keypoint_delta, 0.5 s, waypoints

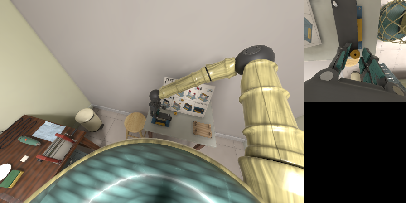R 23 740 452, 0 100 0, -57 0 -82, 35. Camera 864, 0 78 62, 100 0 0

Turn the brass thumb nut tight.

R500501499496501479503501521
